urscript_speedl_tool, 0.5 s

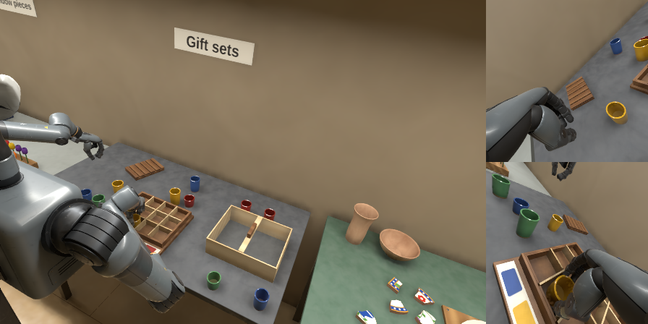R -355 854 841, 0 100 -1, -8 1 100, 43, tips 16 15 123, 26 75 125, 6 75 124, -14 43 57. L -607 737 1098, 0 100 2, -56 1 -83, 11, tips 17 -33 123, 25 -60 125, 6 -60 125, -13 -40 66. Base. Camera 1737, 6 53 85, 99 -12 0

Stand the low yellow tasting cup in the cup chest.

speedl(in_tool([0.000, 0.000, 0.001, 0.00, 0.00, 0.00]), a=5) # right
rq_move(142) # right
set_thumb([-0.002, -0.022, 0.002]) # right
set_index([0.000, 0.012, 0.002]) # right
set_middle([0.000, 0.008, 0.002]) # right
set_ring([0.000, 0.000, 0.000]) # right
speedl(in_tool([0.050, -0.024, 0.009, 0.00, 0.00, 0.00]), a=5) # left
rq_move(163) # left
set_thumb([0.000, 0.029, 0.001]) # left
set_index([0.002, -0.028, 0.000]) # left
set_middle([0.000, -0.028, 0.000]) # left
set_ring([0.000, 0.000, 0.000]) # left
set_base([0.000, 0.000, 0.000])
